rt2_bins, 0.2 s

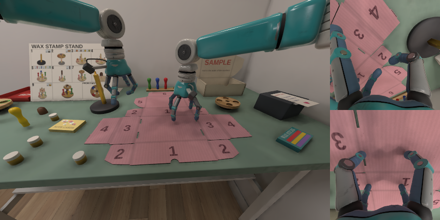R 543 -97 874, 0 1 -100, 70 71 0, 105, tips 0 -59 123, 59 0 123, 0 59 123, -59 0 123. L 572 135 941, -1 0 -100, 0 100 0, 25, tips 0 19 111, 96 0 109, 0 -19 111, -97 0 108. Base. Head -3 30. Camera 167 -5 1103, 86 -5 -50, -5 -100 0

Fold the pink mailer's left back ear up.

0 128 128 125 128 128 128 42 128 128 128 128 128 128 128 128 128 128 128 128 128 128 128 128 128 128 204 128 128 128 128 128 128 128 128 128 128 128 128 128 128 128 128 128
